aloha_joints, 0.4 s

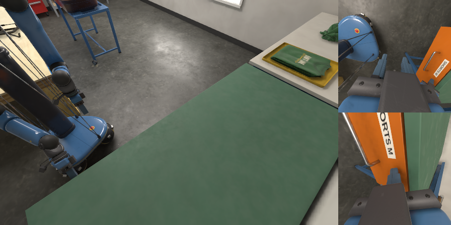R joints -8 11 72 -32 -41 -46, 649 -218 168, 72 -25 -65, 61 -22 76, 0. L joints -22 3 114 -1 -112 93, 428 75 271, 10 -3 -99, 94 -33 10, 42. Torso joints 652. Base. Camera 1161 -157 970, -32 52 -79, 86 51 -2
[-0.389, 0.049, 1.998, -0.010, -1.946, 1.617, 0.44, -0.131, 0.187, 1.252, -0.556, -0.711, -0.810, 0.00, 0.652, 0.000, 0.000, 0.000]

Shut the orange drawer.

[-0.389, 0.048, 2.001, -0.010, -1.947, 1.617, 0.44, -0.156, 0.124, 1.336, -0.572, -0.734, -0.788, 0.00, 0.652, 0.000, 0.000, 0.000]
